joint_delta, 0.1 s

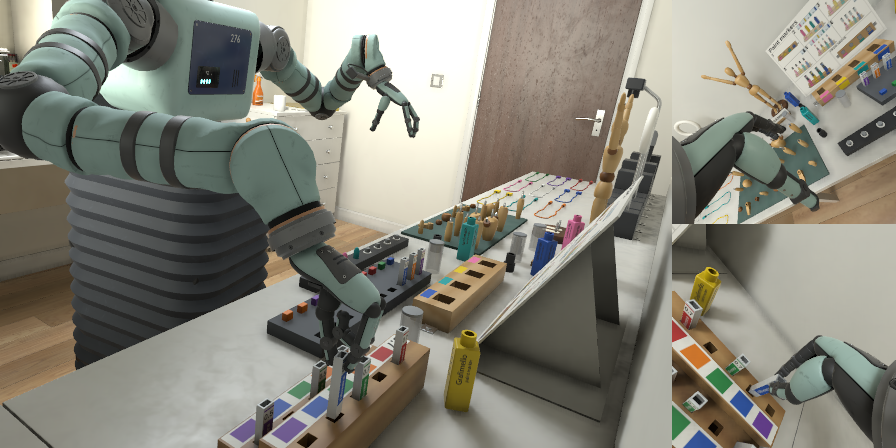R joints 36 61 -25 77 71 -66 39, 579 -456 128, -1 -2 -100, 99 -12 -1, 0, tips 12 29 104, 13 46 106, 6 38 53. L joints 6 63 17 143 97 -116 79, 359 330 266, 0 0 -100, -100 0 0, 81, tips 13 10 103, 18 -89 104, 3 -90 105. Torso joints 270. Base. Camera 722 -863 396, -36 89 -29, 91 40 10

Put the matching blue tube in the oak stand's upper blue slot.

R499496498497495504500499t501512496i502486495m500500500 Lt500500500m500500500 B500500500
